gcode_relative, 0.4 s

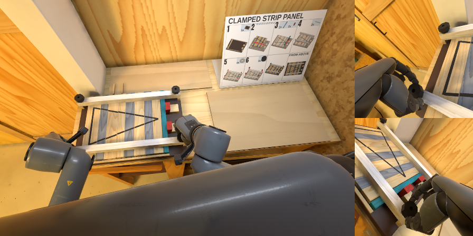R 321 -80 98, 1 2 -100, 98 22 1, 15, tips 15 25 123, 26 69 125, 6 44 71, -13 40 63. L 359 323 95, 1 0 -100, -69 -73 -1, 15, tips 18 -25 123, 26 -71 125, 6 -44 71, -13 -40 63. Base. Head -12 63. Camera 111 -14 676, 44 -9 -89, -21 -98 0

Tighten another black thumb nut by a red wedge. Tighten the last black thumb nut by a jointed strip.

T1 G91 G1 X-2.2 Y0.6 Z0.6 A-0.2 B-0.4 C-41.7 S0.0
T1 M100 (thumb) 1.2 1.1 -1.0
T1 M100 (index) 0.0 -1.4 -0.8
T1 M100 (middle) 0.0 0.1 -2.8
T1 M100 (ring) -0.1 0.0 -2.7
T2 G91 G1 X1.4 Y1.8 Z-0.5 A-0.1 B-0.4 C-38.2 S0.2
T2 M100 (thumb) -0.6 -4.6 -0.9
T2 M100 (index) -1.2 3.9 -1.4
T2 M100 (middle) 0.0 -0.1 -3.7
T2 M100 (ring) -0.1 0.0 -3.4
